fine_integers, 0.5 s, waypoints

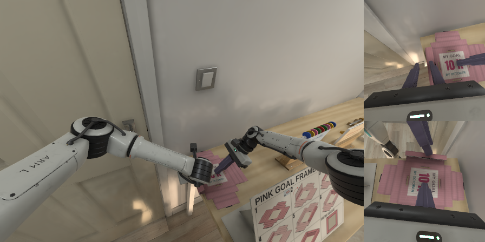R 550 -99 19, -19 49 -85, 93 37 0, 0. L 494 29 42, 46 12 -88, 41 -91 9, 35. Base. Camera 153 15 610, 79 14 -60, 17 -99 0
55007,-9880,1906,-14828,-21930,-4304,0,49420,2868,4245,-29511,-6782,-7713,3505,0,0,0

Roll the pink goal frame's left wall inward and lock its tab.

54686,-9761,825,-14817,-21933,-4185,5,50995,-413,2522,-30515,-7581,-8381,3527,4,2,-1
